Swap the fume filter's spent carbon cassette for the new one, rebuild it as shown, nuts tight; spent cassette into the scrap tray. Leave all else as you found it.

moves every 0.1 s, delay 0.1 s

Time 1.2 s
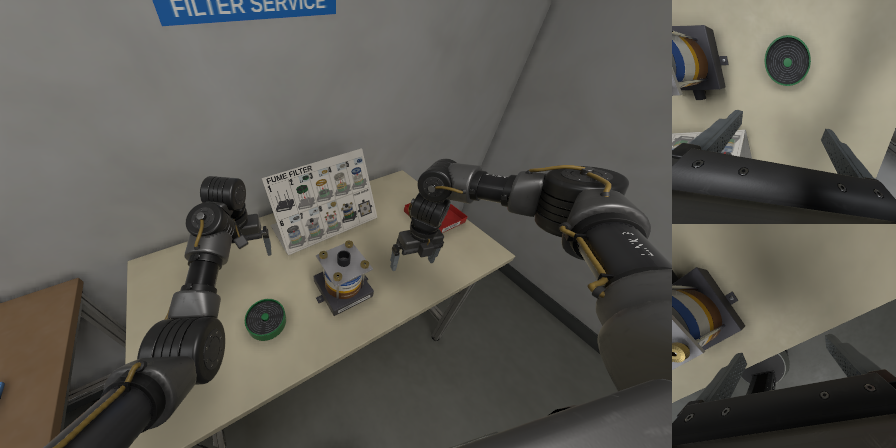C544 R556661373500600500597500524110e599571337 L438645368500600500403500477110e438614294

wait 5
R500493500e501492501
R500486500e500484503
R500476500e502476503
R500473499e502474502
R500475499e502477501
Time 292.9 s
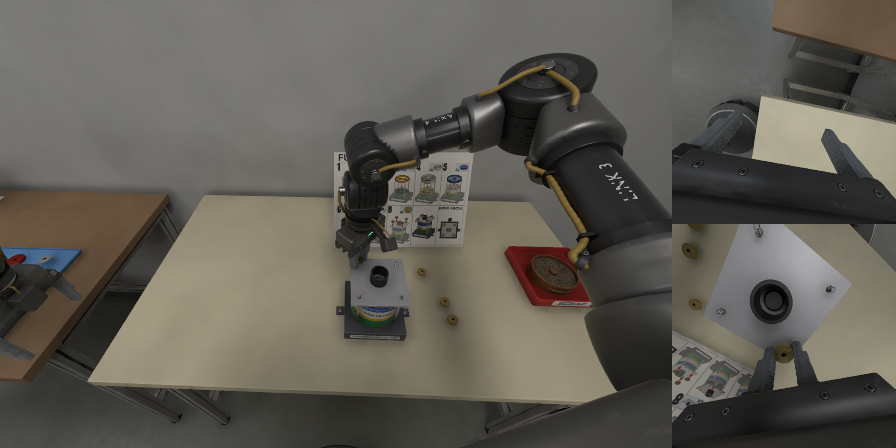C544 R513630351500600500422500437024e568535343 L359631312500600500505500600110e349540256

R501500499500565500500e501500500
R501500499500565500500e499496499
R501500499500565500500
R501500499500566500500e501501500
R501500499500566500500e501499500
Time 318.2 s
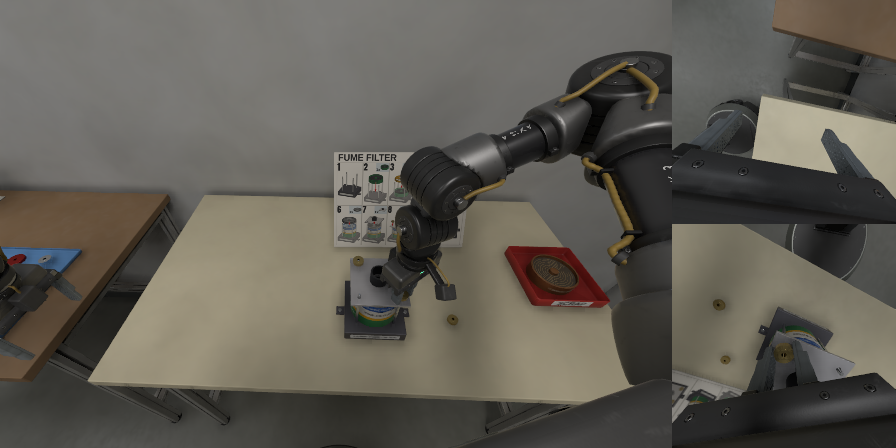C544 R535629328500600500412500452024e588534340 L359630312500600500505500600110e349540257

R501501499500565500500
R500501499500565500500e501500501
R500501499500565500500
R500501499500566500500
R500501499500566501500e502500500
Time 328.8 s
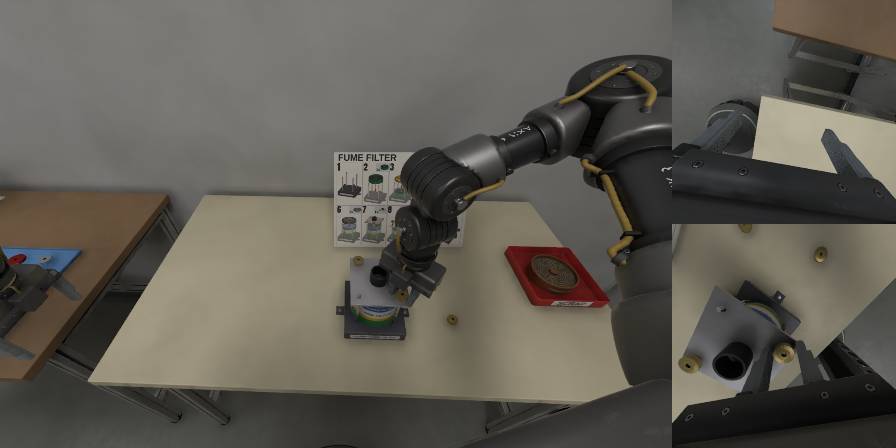C544 R535630328500600500581500442033e588534340 L359630312500600500505500600110e349540257

R500500500500439500480
R500499500500460500500
R500500500500482500500
hold
hold
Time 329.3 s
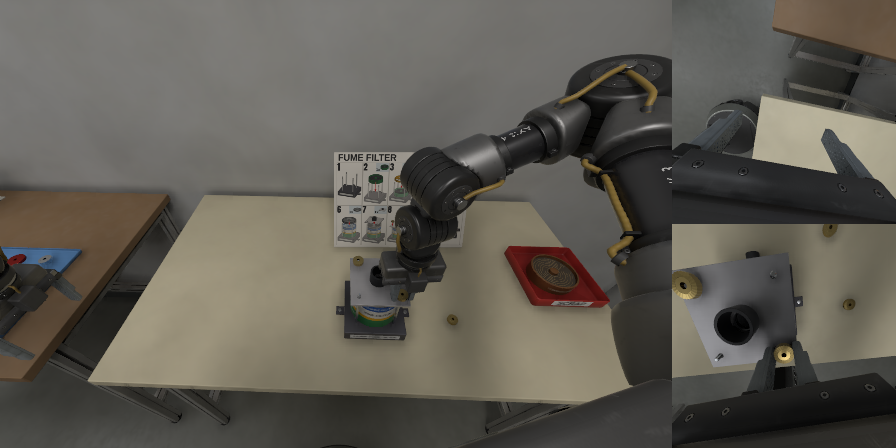C544 R535629328500600500600500508024e588534340 L359630312500600500505500600110e349540257

hold
R501500499500504500500
R501500499500525500500
R500500499500547500500e500498500
R500500500500561500500
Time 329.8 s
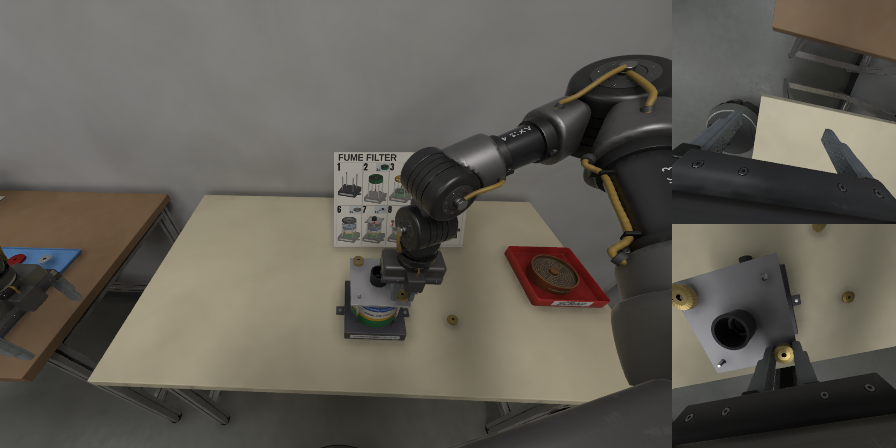C544 R535629328500600500599500488024e588534340 L359630312500600500505500600110e349540256

R500500500500565500500
R500500500500566500500e500499500
R500500500500566500500
R500500500500565500500
R500500500500566500500e500499500
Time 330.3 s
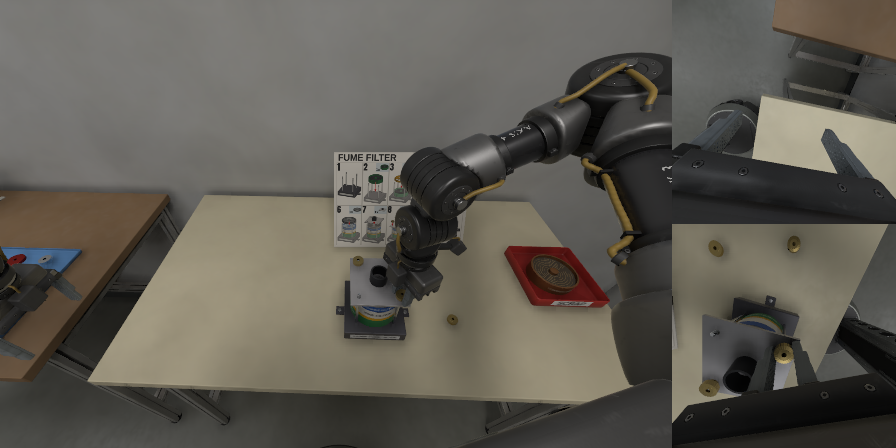C544 R535629328500600500535500406024e588534340 L359630312500600500505500600110e349540257

R500500500500566500500
R500500500500566500500
R500500500500565500500e500499500
R500500500500565500500
R500500500500565500500
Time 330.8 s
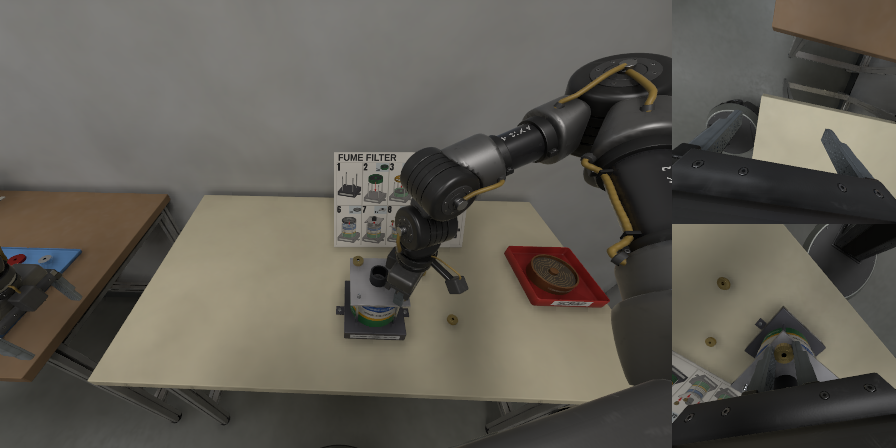C544 R535630328500600500432500426024e588534340 L359630312500600500505500600110e348540257

R500500500500566500500e500499500
R500500500500565500500
R500500500500565500500e500498500
R500500500499565500500
R501500500499565500500e499498499
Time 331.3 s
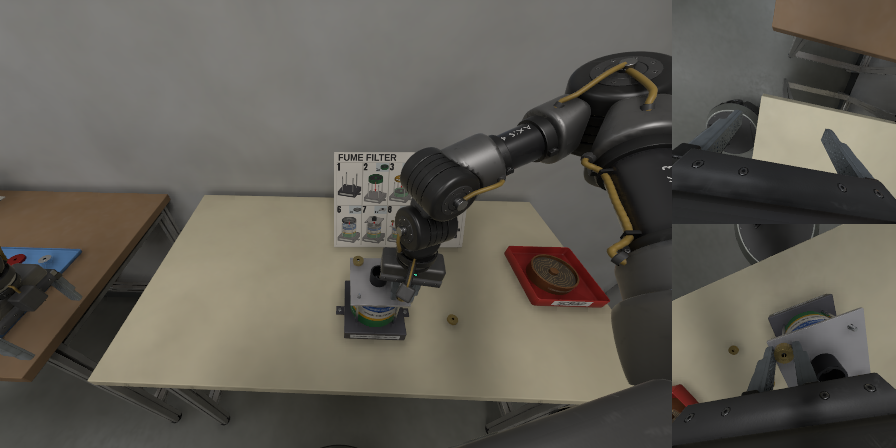C544 R535630328500600500404500527024e588534340 L359630312500600500505500600110e349540257

R501500500500566500500
R501500500500566500500
R501500500500565500500
R501500500500565500500e499499500
R501500500499565500500
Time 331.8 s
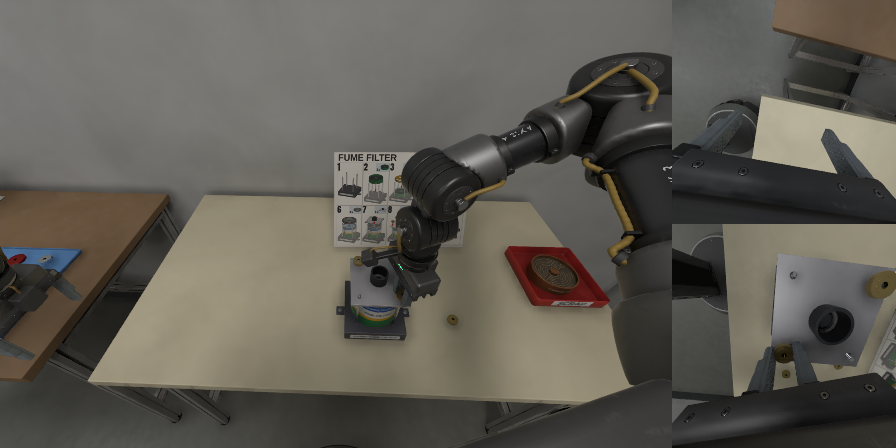C544 R535630328499600500480500598024e589534340 L359631312500600500505500600110e349540257

R501500500499566500500
R501500500499566500500e499499499
R501500500499562500500
R501500500499541500500
hold
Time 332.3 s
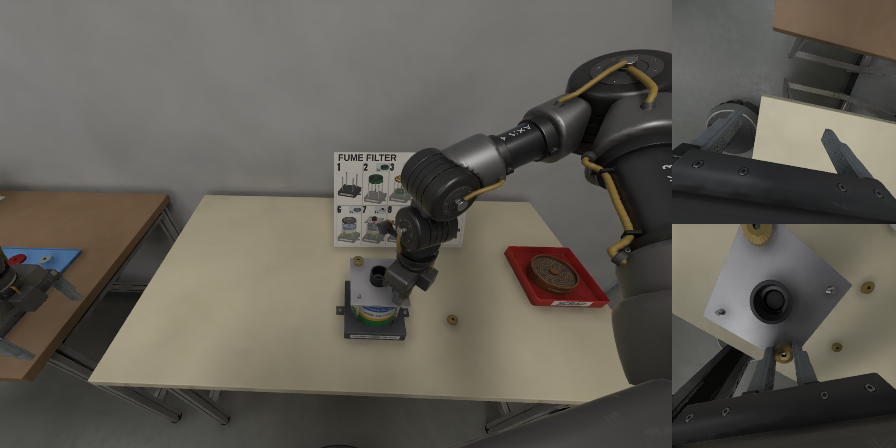C544 R535630328500600500576500565024e588533340 L359631312500600500505500600110e349540257

hold
R501500500500500500500
hold
hold
R501500500500500500510
R501500500500500500509
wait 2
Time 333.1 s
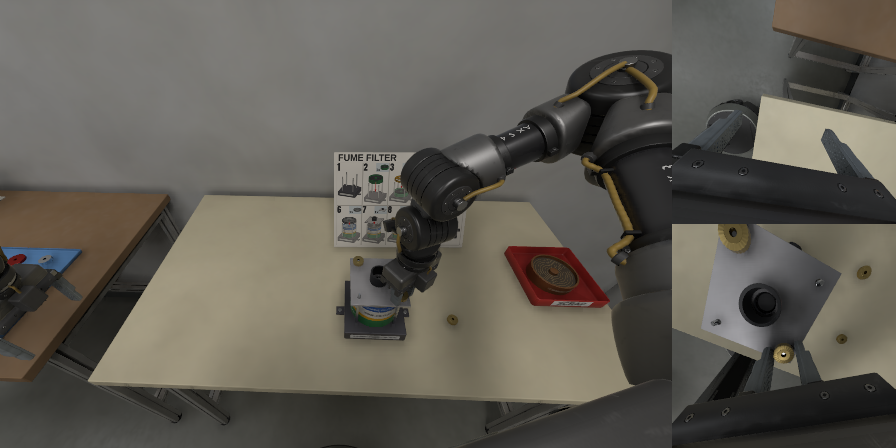C544 R535630328500600500581500559033e588533340 L359631312500600500505500600110e349540257

R500500499500487500500
R499500499500464500500
R499500500500444500500e499499500
R500500500500436500500
R500500500500434500500
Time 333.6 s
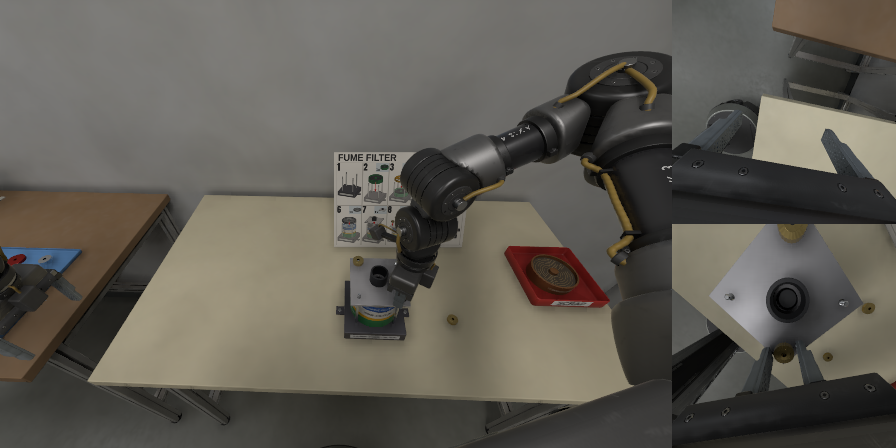C544 R535630328500600500541500591033e588533340 L359630312500600500505500600110e349540257

R500500500500435500500e499498500
R500500500500435500500
R500499500500434500500
R500500499500435500500
R501500500500435500500e500499500
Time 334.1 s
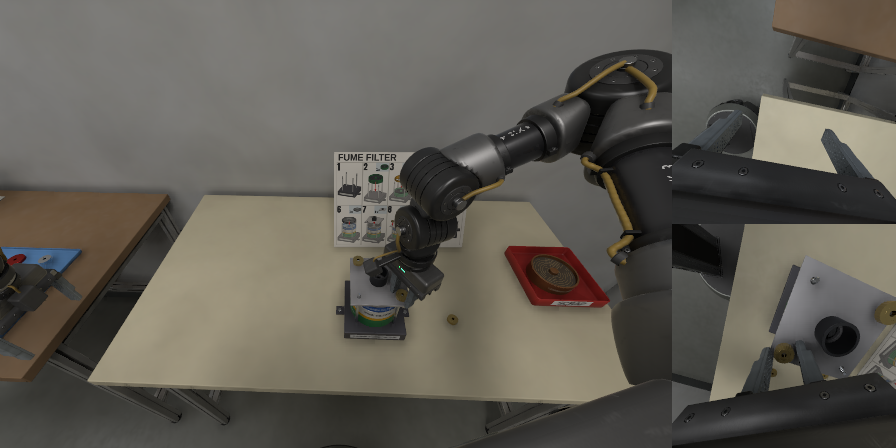C544 R535630328500600500437500578033e588533340 L359630312500600500505500600110e349540257

R500500500500435501500
R500500500500434501500
R500500500500434500500
R500500500500434500500e498499500
R500500500500434500500
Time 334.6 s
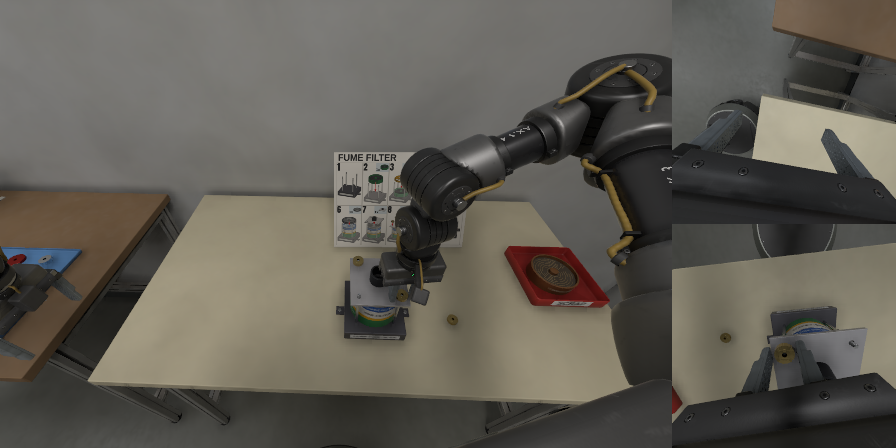C544 R535630328500600500402500480033e588534340 L358630312500600500505500600110e348540257

R500500500500435501500
R500499500500435501500e500500499
R500500500500435501500
R500500500500434500500
R500500500500435500500
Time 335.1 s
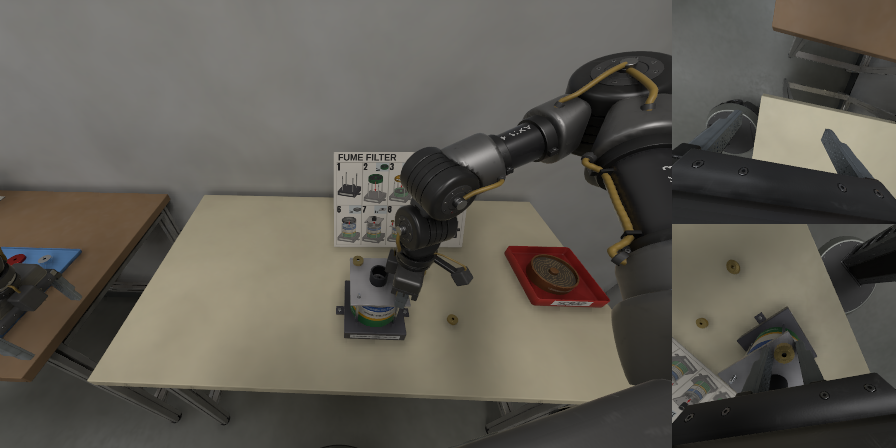C544 R535630328500600500474499403033e588533340 L358630312500600500505500600110e348540257

R500500499500435500500e500499501
R501500499500435500500
R501500500500435500500
R500500500500434501500e501500499
R500500500500435501500
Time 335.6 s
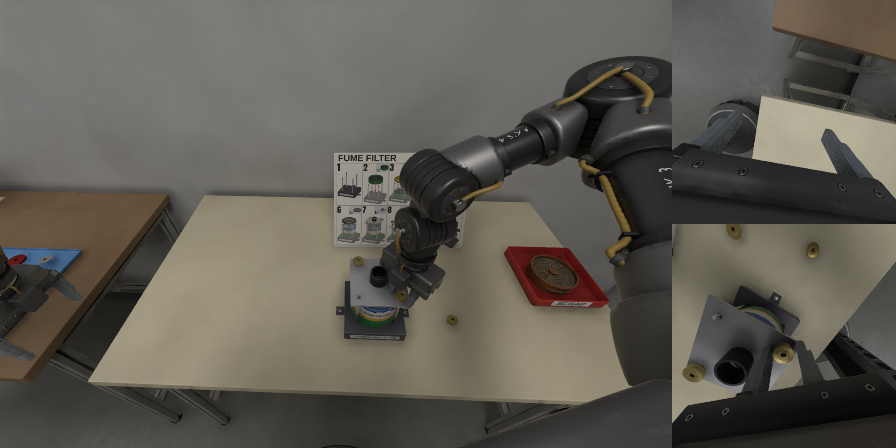C544 R535630328500600500574500433033e588535340 L359631312500600500505500600110e348540257

R500500500500435500500
R500500500500447500480
R500500500500471500500
hold
hold
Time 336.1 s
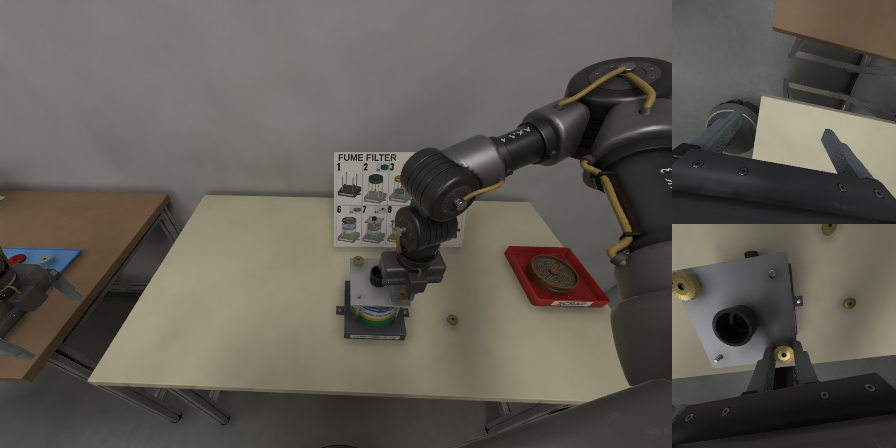C544 R535630328500600500600500507025e589535340 L359630312500600500505500600110e349540257

R501500500500514500500e498496499
R500500500500537500500
R500500500500556500500
R501500500500564500500
R501500500500565500500e500499500
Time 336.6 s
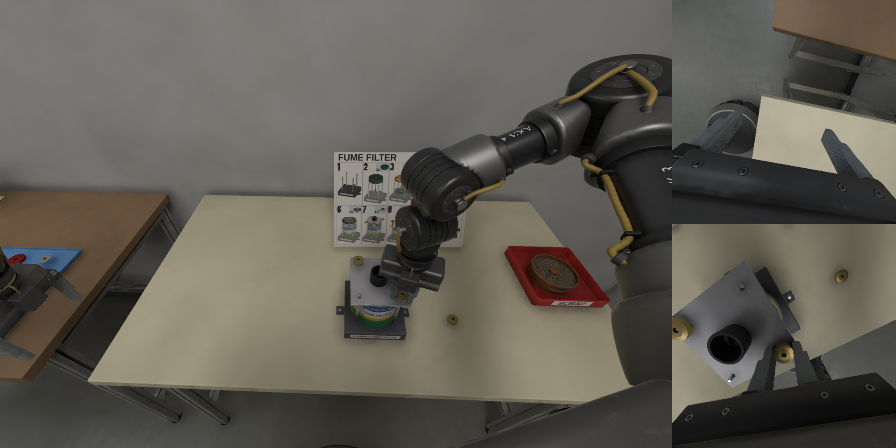C544 R535630328500600500590500456024e588534340 L359630312500600500505500600110e349540257

R501500500500565499500
R501500500500565499500
R501500500500566500500e498498499
R501500500500566500500
R501500500500565500500
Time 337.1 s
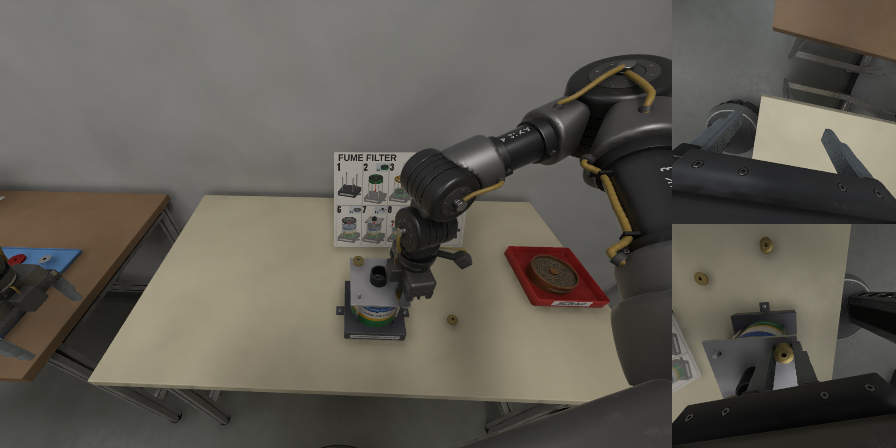C544 R535630328500600500502500400024e588534340 L359630312500600500505500600110e349540257

R501500500499565500500
R501500500499565500500e500499500
R501500500500566500500
R501500500500566500500
R501500500500565500500e498498499
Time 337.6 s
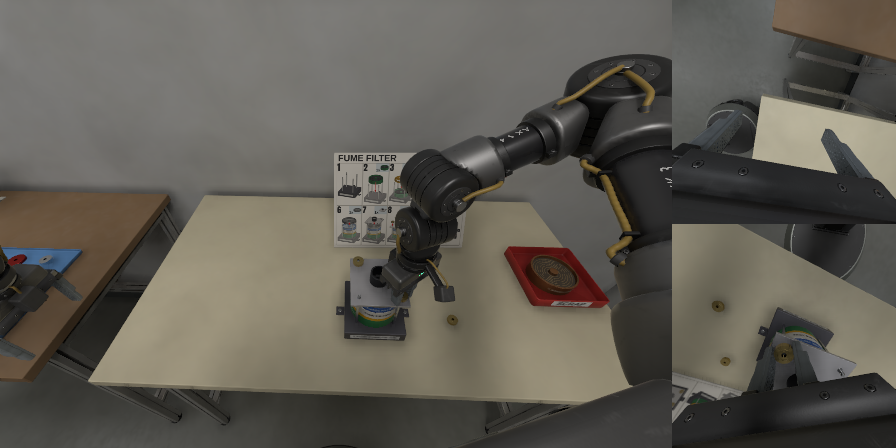C544 R535630328500600500412500453024e588534340 L359631312500600500505500600110e349540257

R501500500500565500500
R501500500500565500500
R501500500499566500500
R501500500499565500500e498498499
R500500500500565500500
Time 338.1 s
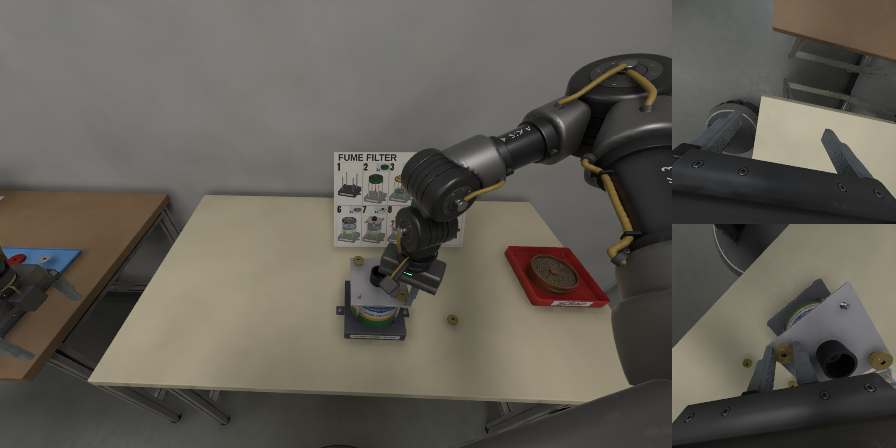C544 R535630328499600500418500557024e588534340 L359630312500600500505500600110e349540257

R501500500500565499500
R501500500500566499500
R501500500499566500500e498499499
R500500500499566500500
R500500500500565500500
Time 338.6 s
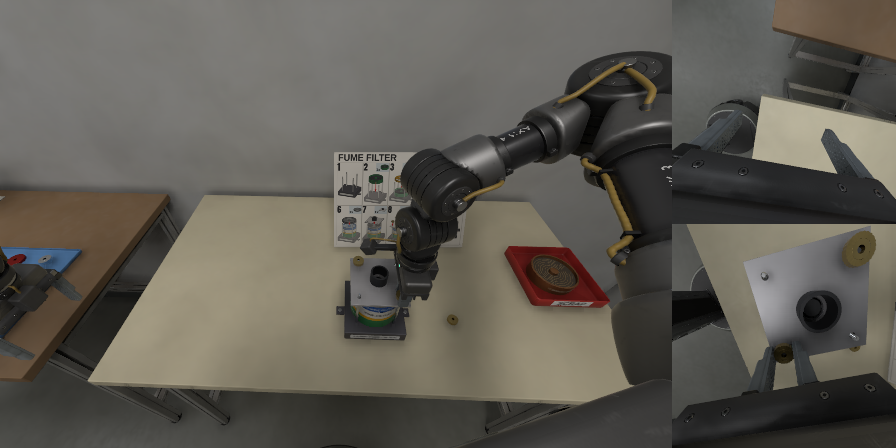C544 R535630328500600500514500599024e588534340 L359631312500600500505500600110e349540257

R500500500500565500500
R500500500500552500500
R501500500500529500500
hold
hold
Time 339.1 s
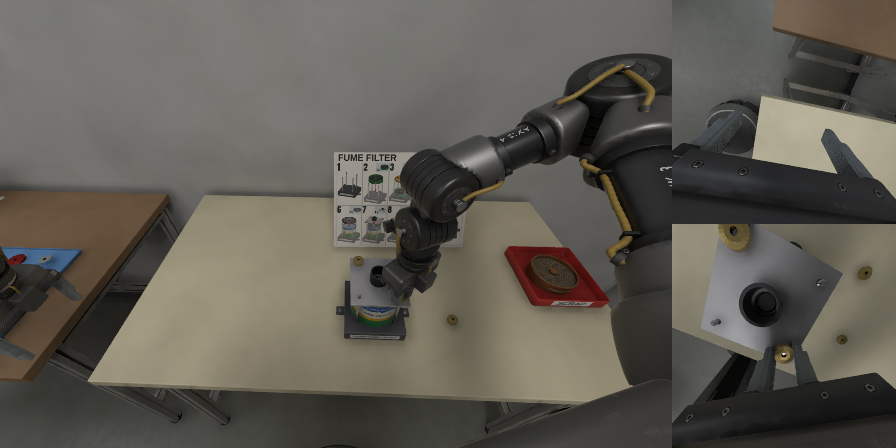C544 R535630328500600500581500559024e588534340 L359631312500600500505500600110e349540257

hold
R500500500500500500510
R500500500500500500509
hold
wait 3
R500499499500487500500e501496500
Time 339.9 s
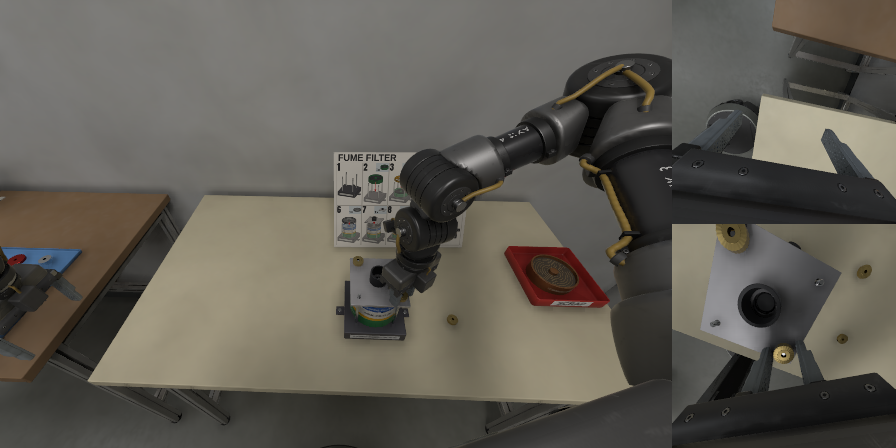C544 R535630328500600500581500559033e588534340 L359631312500600500505500600110e348540257

R501499499500463500500
R501500500500444500500
R500500500500436500500e500500500
R500500500500434500500
R500500500500435500500e499498500
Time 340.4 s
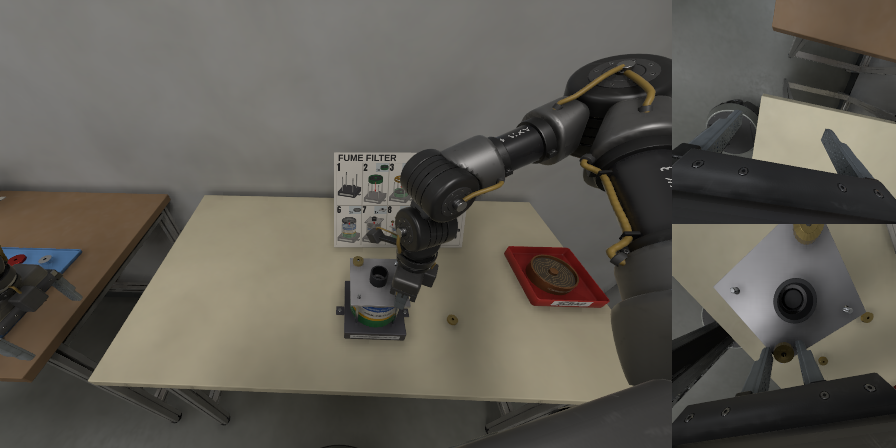C544 R535630328500600500531500595033e588534340 L359631312500600500505500600110e348540257

R500500500500435500500
R500500500500435500500
R500500500500435500500e500500500
R500500500500434500500
R500500500500434501500
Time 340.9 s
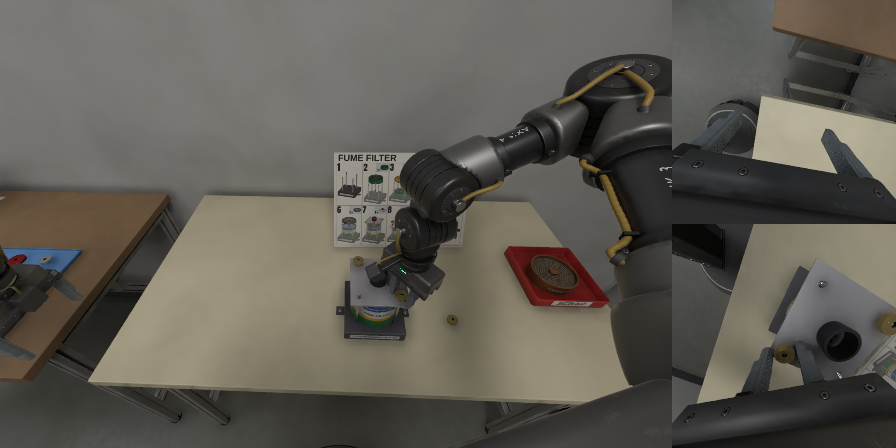C544 R535630328500600500430500571033e588534340 L359631312500600500505500600110e348540257

R500500500500435501500e500499499
R501500500500435500500
R500499500501435500500
R500499500500434500500
R500500500500435501500e502500500
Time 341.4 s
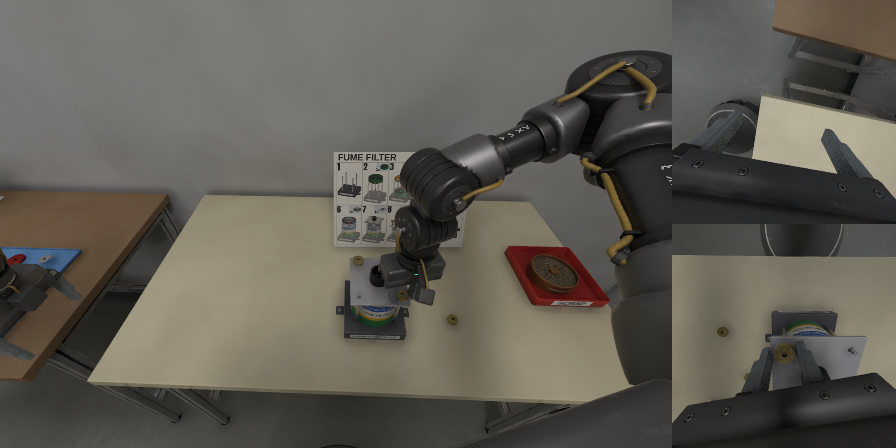C544 R535630328500600500405500469033e588533340 L359630312500600500505500600110e348540257

R500500500500434501500
R501500500500435500500
R500500499500434500500
R500500500500434500500e500499500
R500500500500434501500
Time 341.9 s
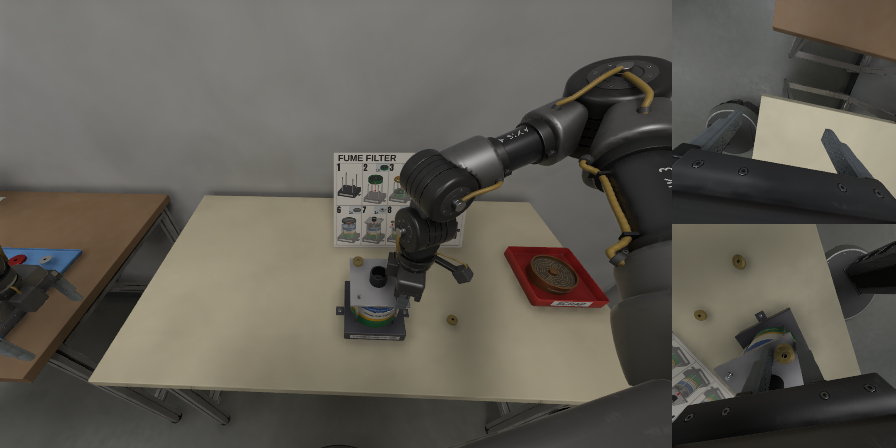C544 R535630328500600500484500401033e588535340 L358631312500600500505500600110e348540257

R500500500500435500500
R500500499500435500500e499499500
R500500500500434500500
R500500500500434500500
R500500500500435501500e500500499
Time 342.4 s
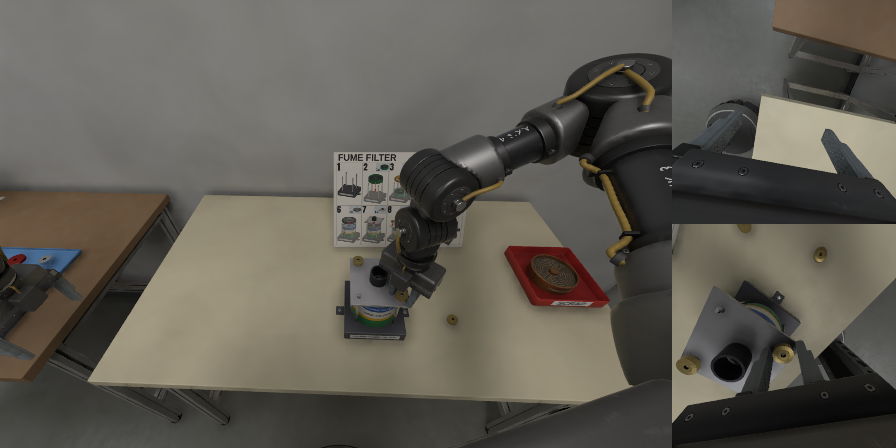C544 R535630328500600500581500442033e588534340 L358630312500600500505500600110e348540257

R501500500500448500480
R501500500500471500500
hold
hold
R500500500500514500500
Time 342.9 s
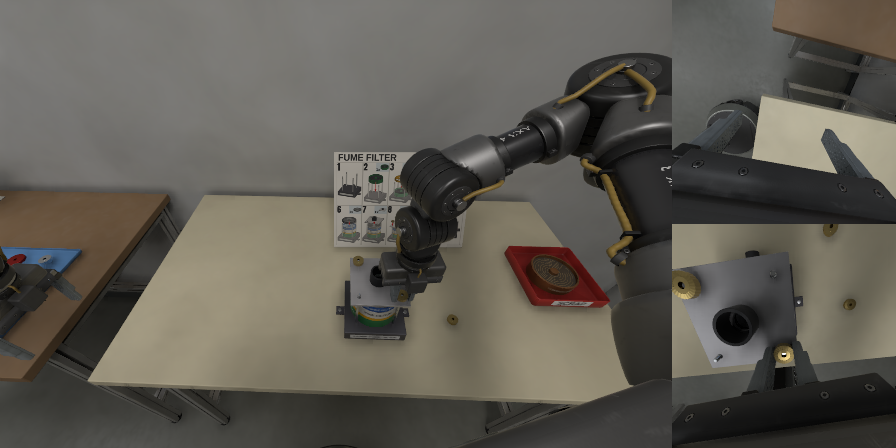C544 R535630328500600500600500508025e588534340 L359630312500600500505500600110e349540256

R500500500500537500500
R500500500500556500500
R500500500500564500500e500499500
R501500500500566500500
R501500500500566500500
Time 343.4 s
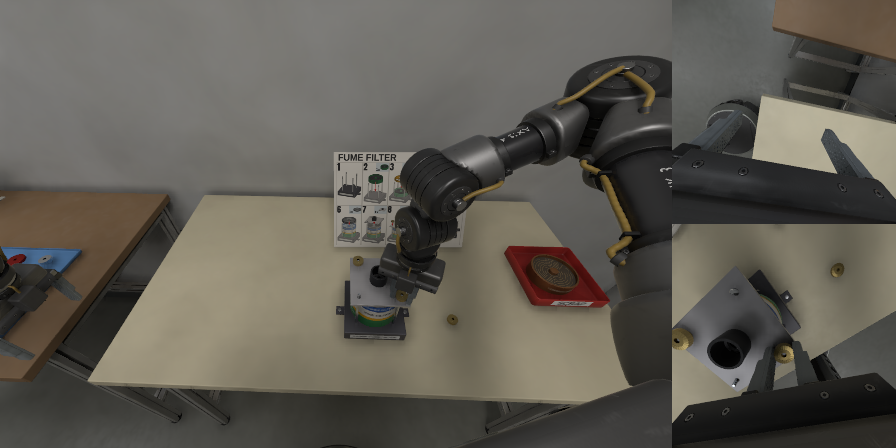C544 R535630328500600500585500448025e588534340 L358630312500600500505500600110e348540257

R501500500500566500500e500499500
R501500500500566500500
R500500500499565500500
R500500500499566500500e499499499
R500500500500566500500
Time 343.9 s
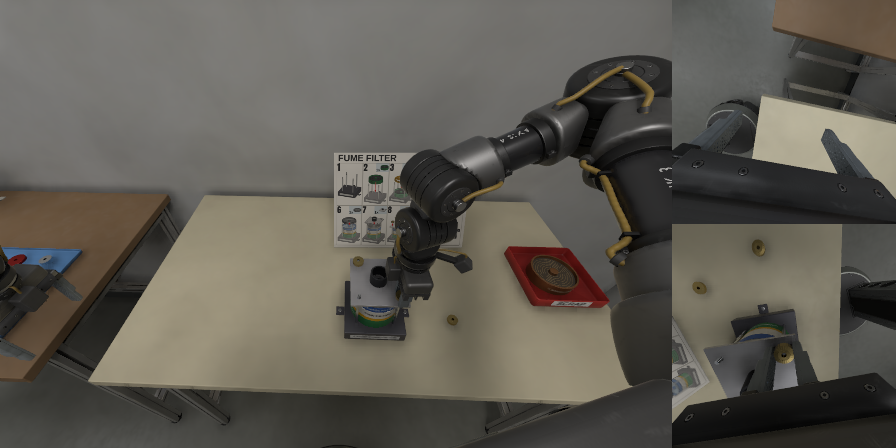C544 R535630328500600500492500400025e588535340 L359631312500600500505500600110e349540257

R500500500500567500500
R501500500500567500500
R501500500499566500500e499498499
R501500500499566500500
R500500500500567500500
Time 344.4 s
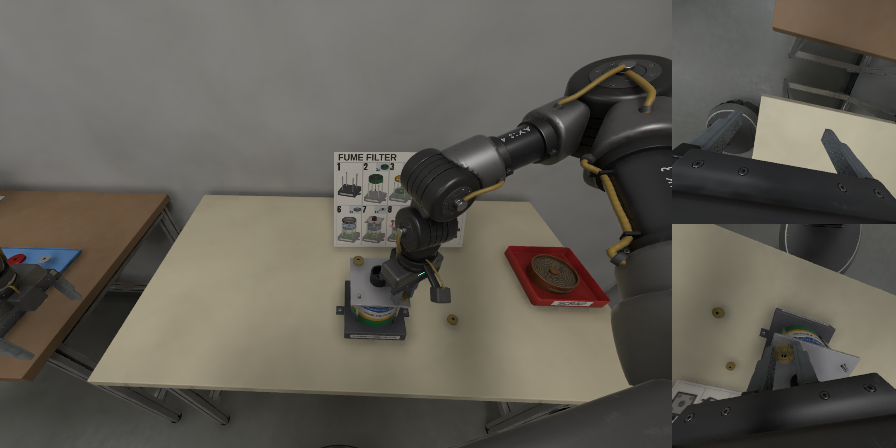C544 R535630328500600500408500461025e588534340 L359630312500600500505500600110e349540257

R500500500500566499500
R501500500500567499500e497497500
R501500500500568500500
R501500500500567500500
R500500500500566500500
